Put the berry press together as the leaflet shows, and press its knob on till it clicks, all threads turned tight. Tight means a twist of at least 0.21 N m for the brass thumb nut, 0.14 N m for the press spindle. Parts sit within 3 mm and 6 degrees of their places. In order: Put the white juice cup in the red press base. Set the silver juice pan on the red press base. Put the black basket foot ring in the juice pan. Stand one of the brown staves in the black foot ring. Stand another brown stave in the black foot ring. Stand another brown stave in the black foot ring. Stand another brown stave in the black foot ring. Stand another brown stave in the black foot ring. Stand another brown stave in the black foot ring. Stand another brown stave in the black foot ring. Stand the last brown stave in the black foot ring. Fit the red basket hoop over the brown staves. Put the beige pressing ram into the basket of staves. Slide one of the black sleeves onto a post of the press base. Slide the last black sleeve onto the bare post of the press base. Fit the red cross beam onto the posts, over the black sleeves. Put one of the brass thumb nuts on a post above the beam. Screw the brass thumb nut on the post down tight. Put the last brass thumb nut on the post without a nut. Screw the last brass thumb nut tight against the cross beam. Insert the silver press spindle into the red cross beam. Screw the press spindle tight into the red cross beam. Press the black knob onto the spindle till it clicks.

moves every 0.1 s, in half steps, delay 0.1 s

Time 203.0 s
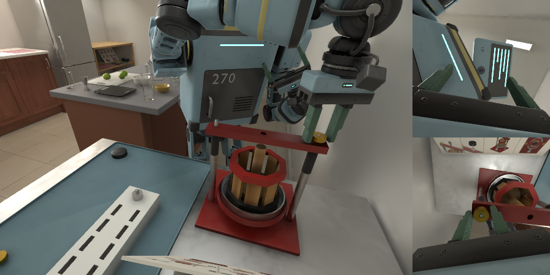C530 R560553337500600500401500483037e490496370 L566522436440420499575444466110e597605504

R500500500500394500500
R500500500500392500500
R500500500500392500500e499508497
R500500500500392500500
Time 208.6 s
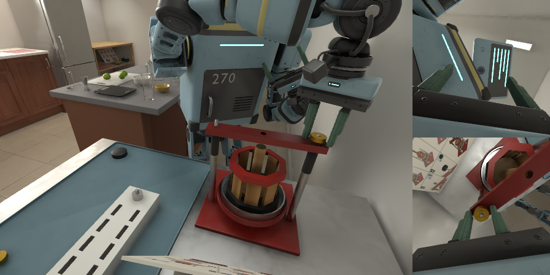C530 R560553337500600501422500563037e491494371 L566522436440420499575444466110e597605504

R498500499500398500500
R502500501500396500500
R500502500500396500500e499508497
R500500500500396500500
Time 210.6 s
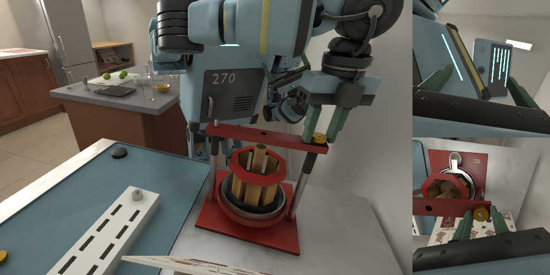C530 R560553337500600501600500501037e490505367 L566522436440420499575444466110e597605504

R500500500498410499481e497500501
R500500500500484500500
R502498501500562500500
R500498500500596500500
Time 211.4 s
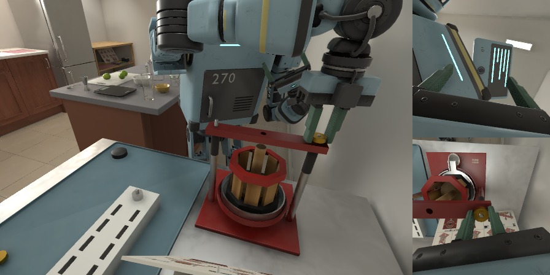C530 R560553337500600501599500485029e489504368 L566522436440420500575444467110e597605504

R500498500500602500500
R500498500500604500500
R500498500500604500500e501490503
R500498500500604500500
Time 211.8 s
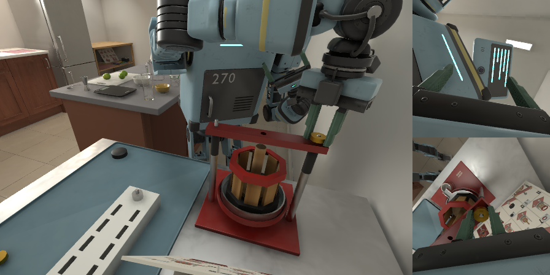C530 R560553337500600501560501420029e489503368 L566522436440420499575444466110e597605504

R500498500500604500500e502488504
R500498500500602500500
R500498500500602500500
R500498500500604500500e502488504
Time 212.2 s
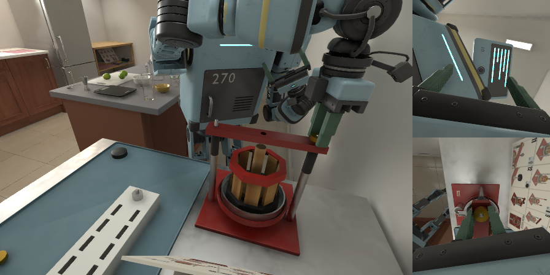C530 R560553337500600501486501401029e489500369 L566522436440420500575444467110e597605504

R500498500500604500500
R500498500500604500500
R500498500500602500500e502486504
R500498500500602500500
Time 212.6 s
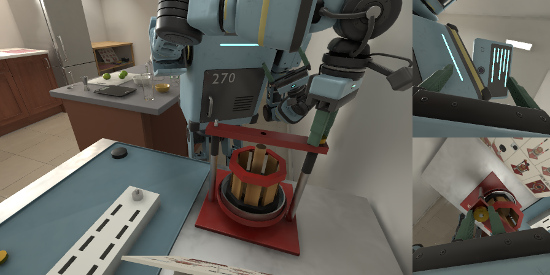C530 R560553337500600501419500441029e490499369 L566522436440420499575444466110e597605504

R500498500500604500500
R500498500500604500500e503486507
R500498500500604500500
R500500500500604500500e504484508
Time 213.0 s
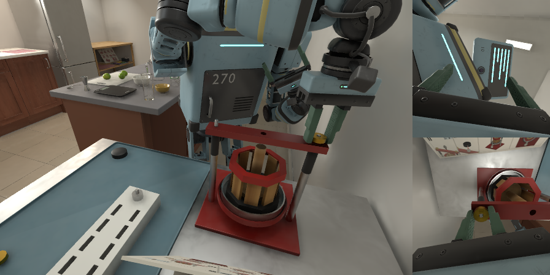C530 R560553337500600501400500505029e490496370 L566522436440420499575444466110e597605504

R500500500500598500500
R500500500500562500500
R500500500500524500500
R500500500500508500500
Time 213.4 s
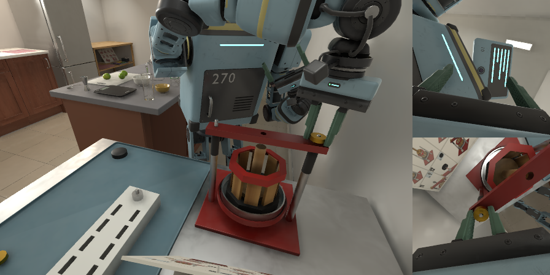C530 R560553338500600501428499570028e491494371 L566522436440420499575444466110e597605504

hold
R500500500500512500500
R500500500500548500500
R500500500500586500500e505486506
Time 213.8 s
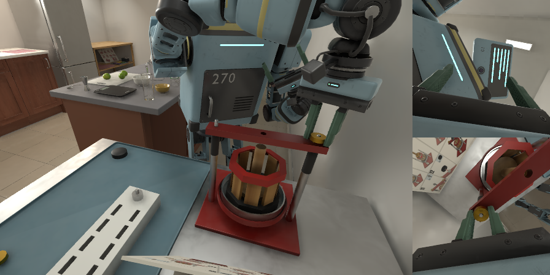C530 R560553338500600501430499572028e491493371 L566522436440420499575444466110e597605504

R500500500500602500500
R500500500500598500500
R500500500500562500500
hold
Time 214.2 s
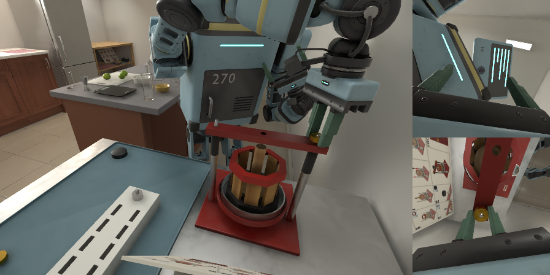C530 R560553337500600501484499599028e491491373 L566522436440420499575444466110e597605504

hold
hold
R500498500500504500510
R500498500500504500509
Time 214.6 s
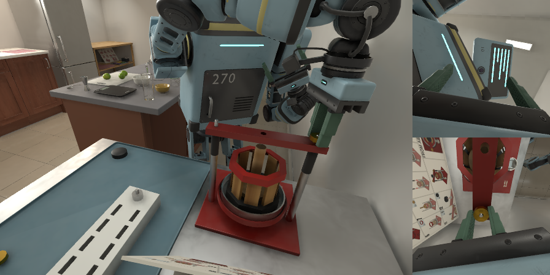C530 R560553337500600501501499600028e492491373 L566522436440420499575444466110e597605504

hold
R500500500
R494486498500500500500
R483462496500498500500e490476508
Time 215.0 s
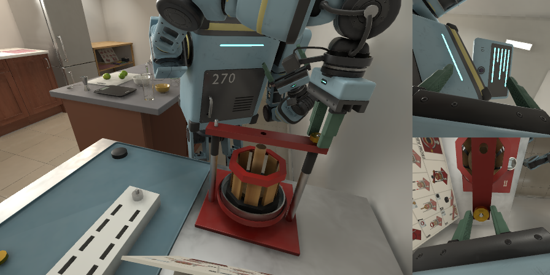C530 R560553337500600501502499600037e492491373 L566522436440420499575444466110e597605504

R457458492500492500511
R423482486500486500500
R401506481500480500500
R397516478500476500500
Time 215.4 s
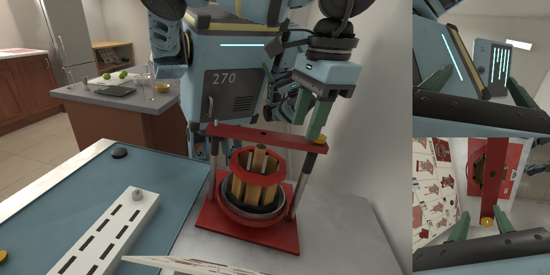C530 R547547335500600501495499600048e483486373 L566522436440420499576444466110e597605504

R400520480500474500500e410502494
R401522481502474501500e416506498
R399522482502474501500e414512502
R397524480500474500500e416514506
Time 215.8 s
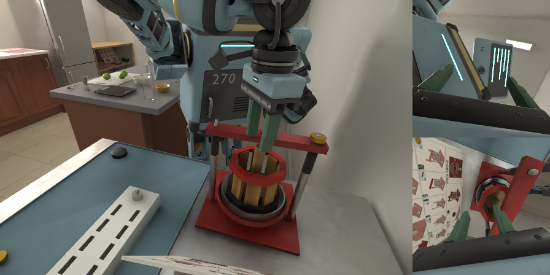C530 R525551330500600501475499597048e462487370 L566522436440420500575444467110e597605504

R398528479500474500500
R400524480500476500500
R403526482502476501500
R410524482499474502500
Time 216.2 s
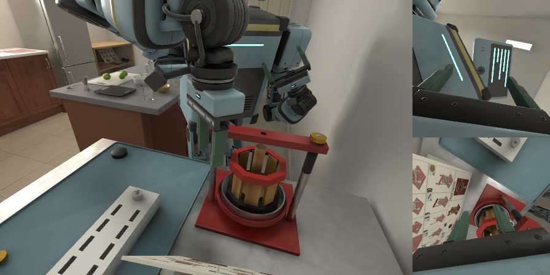C530 R503557326500600501457499590048e444492372 L566522436440420499575444466110e597605504

R414530485499474502500e443522517
R410538487500474500500e443522519
R405540486500474500500e439532521
R403540487500474500500e440544520
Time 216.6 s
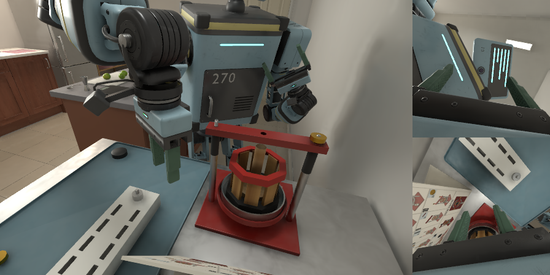C530 R483564322500600501440500580048e430497376 L566522436440420499575444466110e597605504

R403540487500474500500e445546520
R405538486500474500500e454536522
R405540486499474502500
R405538486499476502500
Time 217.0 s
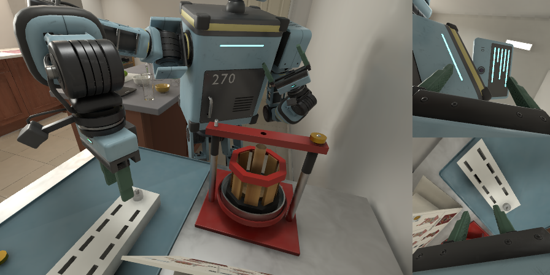C530 R461573319500600501425499566048e418506380 L565522436440420499575444466110e597605504

R404540485500476500500
R402540484500474500500
R404542485499474502500e481520514
R405542486499474502500
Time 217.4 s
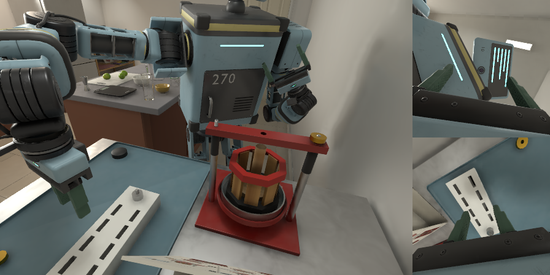C530 R439582316500600501414499550048e410513385 L565522436440420499575444466110e597605504

R405540486500474500500
R403544487500474500500
R406544484500474500500
R408546486500474500500
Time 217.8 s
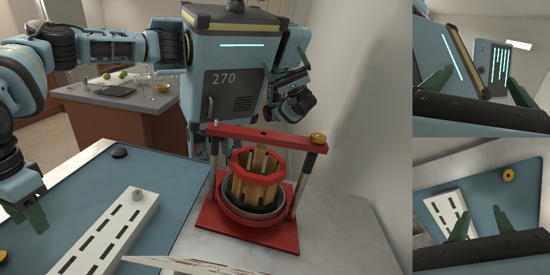C530 R418591313500600501405499532048e408517387 L566522436440420499575444466110e597605504

R413548486499478502500
R419548488499484502500
R439546490
R467540495499496502500
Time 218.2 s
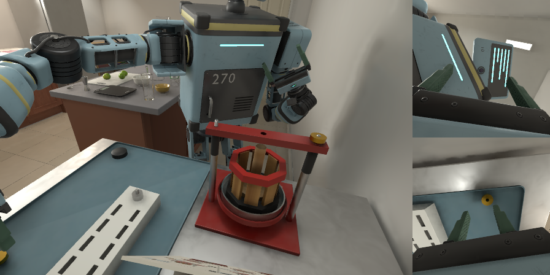C530 R399602311500600501402499519048e411524383 L565522436440420499575444466110e597605504

R488528497
hold
hold
hold
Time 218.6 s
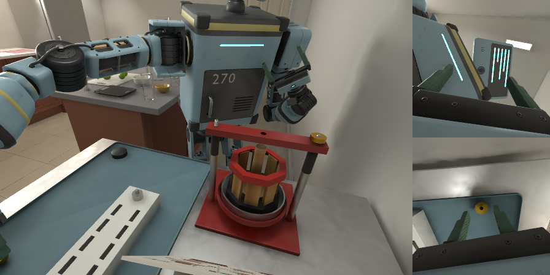C530 R397607310499600501402499517048e414529381 L566522436440420499575444466110e597605504

R499500502
hold
R500500500
R500510500
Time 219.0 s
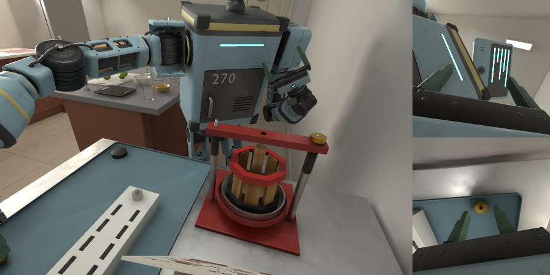C530 R397607310499600501402499517048e414528381 L566522436440420499575444466110e597605504

R500528500
R500536500
R500532500
R500520500
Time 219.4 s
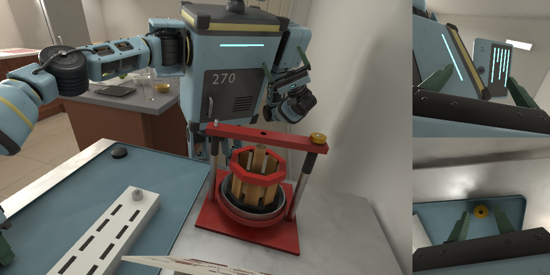C530 R397612310499600501402499517048e415531380 L566522436440420499575444466110e597605504

hold
hold
R500500500500500500469
hold
hold
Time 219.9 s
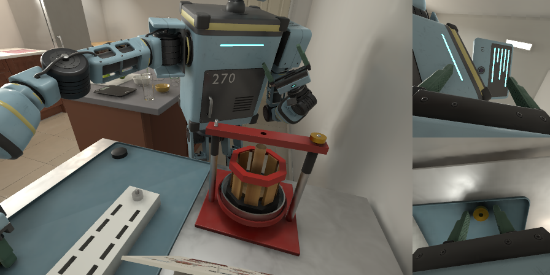C530 R396614310499600501402499517047e416533380 L566522436440420499575444467110e597605504

hold
R502494501500498500500
R508468503500492500500
R511442505500484500500
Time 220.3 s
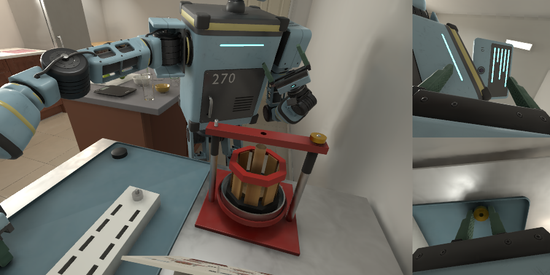C530 R397614310499600501401499517029e416532380 L566522436440420499575444466110e597605504

R517442507500474500500
R522458507500466500500e480468518
R525468510501462498500
R527470511501462498500
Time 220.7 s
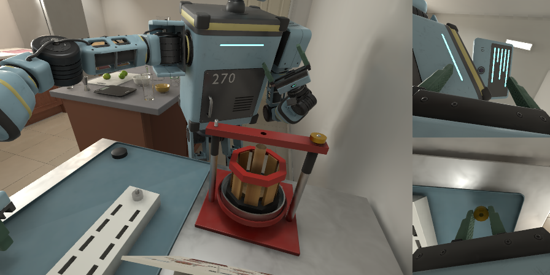C530 R400604311499600501400499502029e410525384 L566522436440420500575444467110e597605504

R527474511500462500500
R529474510500462500500
R529474510500462500500
R531476511500464500500
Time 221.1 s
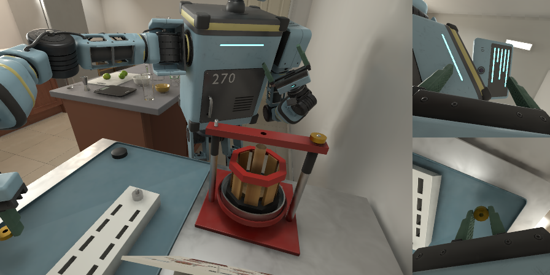C530 R406597314499600501404500473029e406522388 L565522436440420499575444466110e597605504

R531478511500464500500
R533478513500462500500
R531478511500462500500
R531480511502464501500
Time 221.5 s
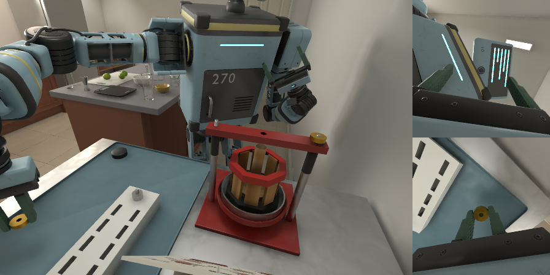C530 R413591316499600500418499443029e404521391 L566522436440420499575444466110e597605504

R534480511503462499500
R534480511501462498500e498488503
R533480513500464500500
R534480514500464500500
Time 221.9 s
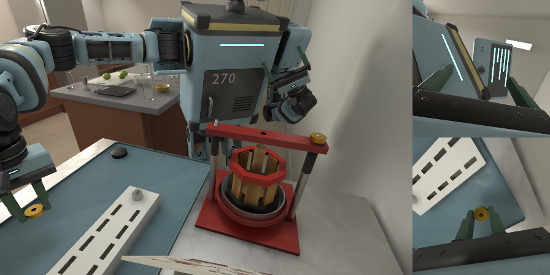C530 R421587319499600501438500422029e403519392 L566522436440420499575444466110e597605504

R534482514500462500500
R533482513500462500500
R533482513501464498500
R533482513501464498500
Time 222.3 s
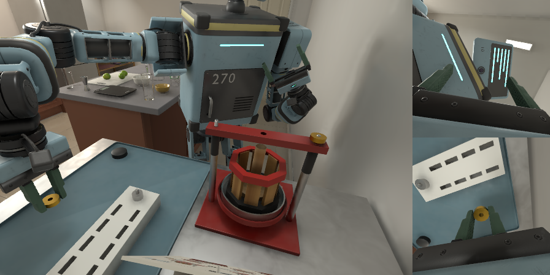C530 R428583322499600501462500407029e402518393 L566522436440420499575444466110e597605504

R534482511500464500500
R535482512500462500500
R534482514500462500500
R533482513500464500500
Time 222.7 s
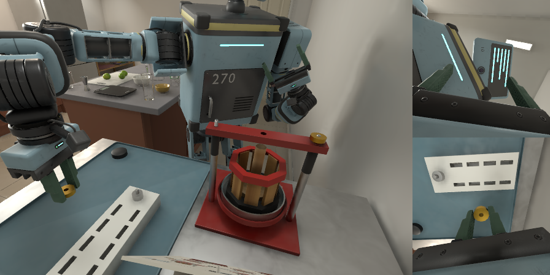C530 R435579324499600501486501401029e402517393 L565522436440420500575444466110e597605504

R533482513500464500500
R535482512500462500500e505488496
R534482511501462498500e505486496
R531482511501462498500
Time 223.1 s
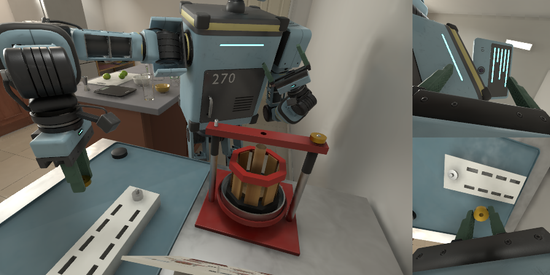C530 R443575327499600501519501402029e403516392 L565522436440420499575444466110e597605504

R520490509500462500500
R511492505500464500500
R517492507500464500500
R528486509500462500500
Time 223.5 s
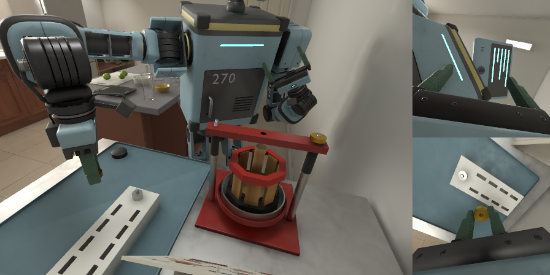C530 R448572329500600501546501411029e404515392 L566522436440420500575444467110e597605504

R534482511500462500500
R534480514500462500500
R534480514500464500500
R533482513500464500500e511484491
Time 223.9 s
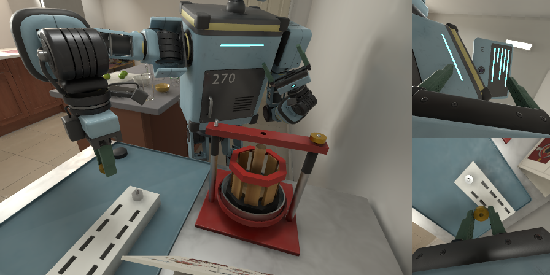C530 R455569332499600501570501428029e405514390 L566522436440420499575444466110e597605504

R534482511500462500500
R534482511500462500500
R534482514500464500500
R533482513501464498500
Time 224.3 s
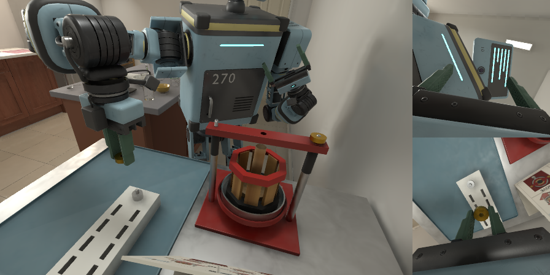C530 R462565334499600501587501451029e408511388 L566522436440420499575444466110e597605504

R534482514501462498500
R534482514500462500500
R533482513500464500500
R534482511500464500500
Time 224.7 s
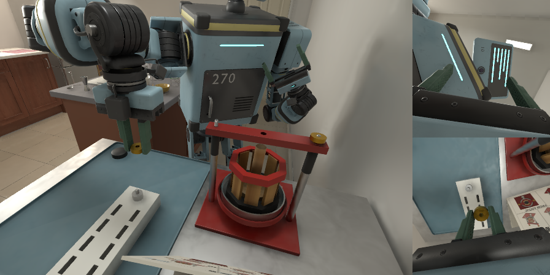C530 R470561337500600501598501478029e410509386 L566522436440420499575444466110e597605504

R533482513500462500500e517482490
R534482514500462500500
R533482513500464500500
R533482513500462500500
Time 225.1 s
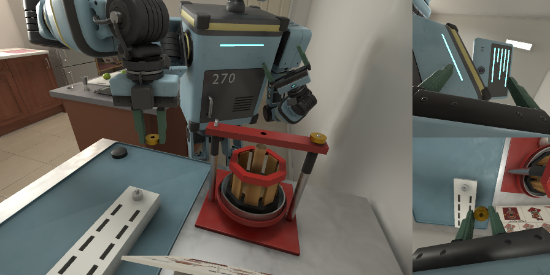C530 R476557340500600501600500503029e414506383 L565522436440420500575444467110e597605504

R534482511500462500500
R535482512500464500500
R534482514500464500500
R534482514500462500500
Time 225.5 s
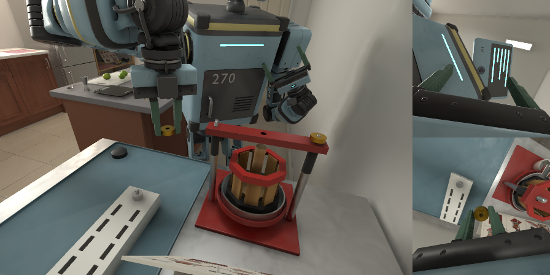C530 R485553343499600501594500535029e418504381 L566522436440420499575444466110e597605504

R533484513501462498500e521484490
R534484511501464498500
R535482512500464500500
R534484514500462500500
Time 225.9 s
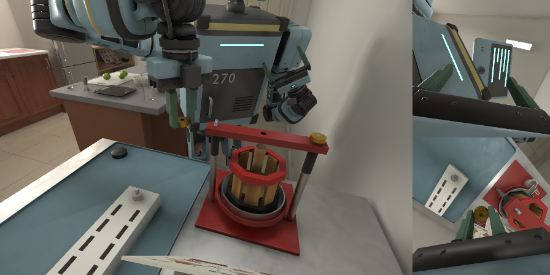C530 R492549346500600501580499560029e423501378 L565522436440420500575444467110e597605504

R534486514500462500500
R537486513500464500500
R548484518500468500500
R556486521500472500500e542480485
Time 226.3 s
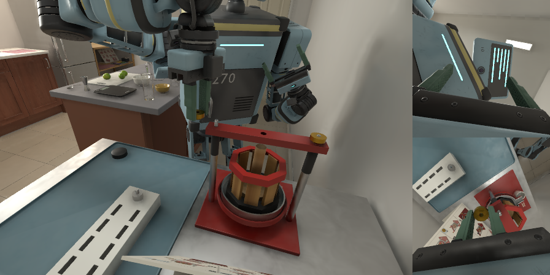C530 R500546349500600501560500580029e429499375 L565522436440420499575444466110e597605504

R545502516500482500500
R526516508
R508514503501498498500
hold
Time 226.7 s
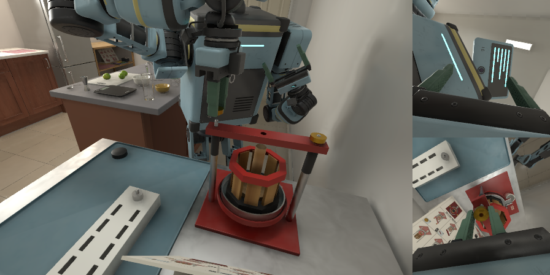C530 R509545352499600501548500588029e436497373 L566522436440420499576444466110e597605504

hold
hold
R500512500
R500522500
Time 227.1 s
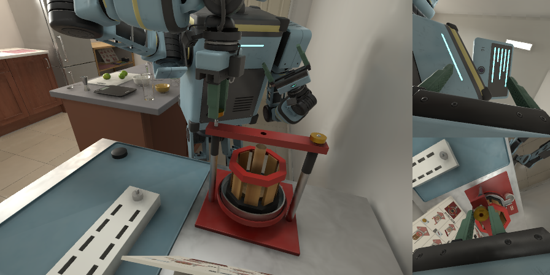C530 R509546352500600501547499588029e436498372 L566522436440420500575444467110e597605504

R500524500
R500520500
hold
R500502500
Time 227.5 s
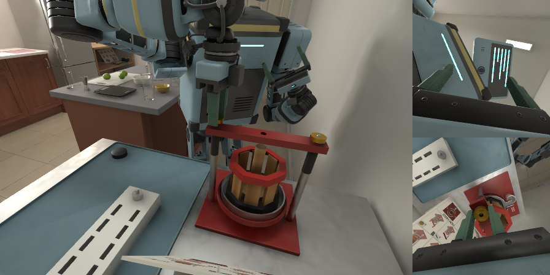C530 R509551352500600501547499588029e435500372 L565522436440420499575444466110e597605504

hold
hold
R500502500500544500500e501492503
R500502500500590500500
R500502500500606500500e502488504
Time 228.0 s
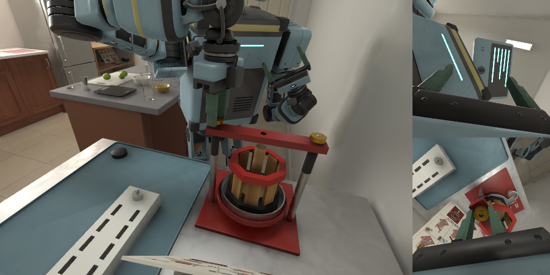C530 R509551352500600501566499575029e435499372 L566522436440420500575444467110e597605504

R500502500500608500500
R500502500500606500500e501484506
R500502500500606500500
R500502500499606502500
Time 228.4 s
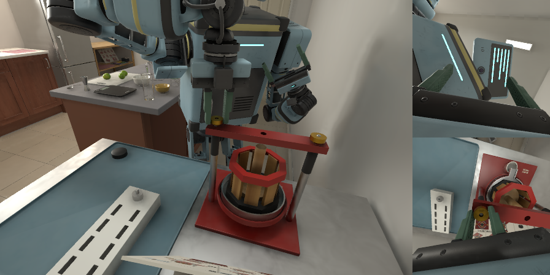C530 R509551352500600501600500504029e435496373 L566523436440420499576444466110e597605504

R500502500500608500500e504484505
R500502500500606500500
R500502500500606500500e503482507
R500502500500608500500
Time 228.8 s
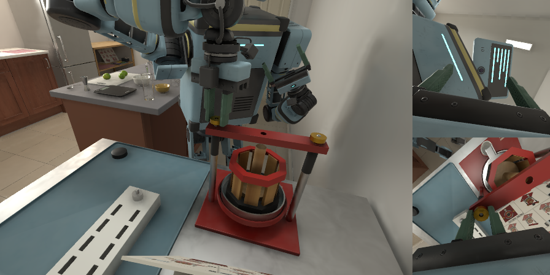C530 R509551352500600501578500438029e436493374 L566522436440420499575444466110e597605504

R500502500502606501500
R500502500500606500500e505482506
R500502500500608500500
R500502500502606501500e504480508
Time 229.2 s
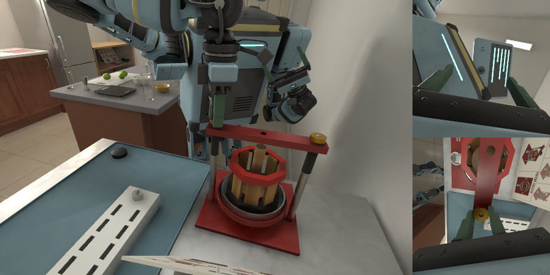C530 R509551352500600500498500400029e436490376 L566522436440420499575444466110e597605504

R500502500500606500500
R500502500500606500500e504482508
R500502500500608500500
R500502500500608500500e506480509
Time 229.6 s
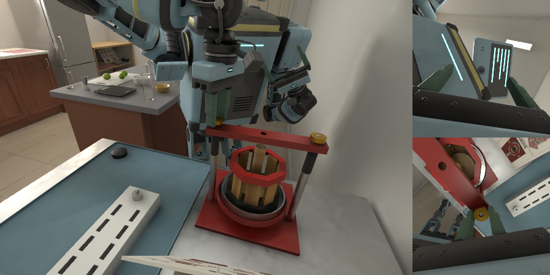C530 R509551352500600500434500425029e437486377 L566522436440420500575444467110e597605504

R500502500500606500500e509474511
R500502500500606500500
R500502500500608500500e508478510
R500502500500606500500
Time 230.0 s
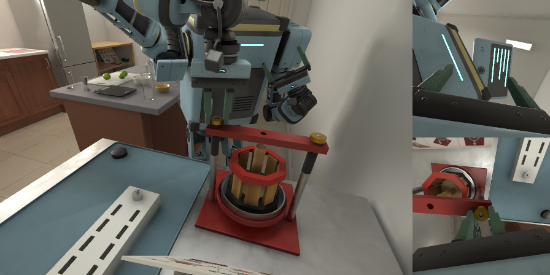C530 R509551352500600501400499507029e439481379 L566523436440420499576444466110e597605504

R500502500500606500500e513474513 Le500500500
R500502500500604500500e505488506
R500502500500604500500
R500502500500604500500
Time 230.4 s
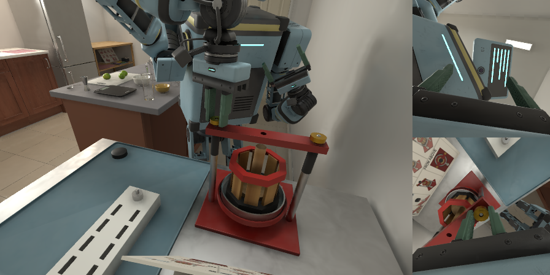C530 R509551352499600501435499576029e441477382 L566523436440420499576444466110e597605504

R500502500500596500510
R500502500500524500508e490524486
R500502500500442500500e473552472
R498500496498402499500
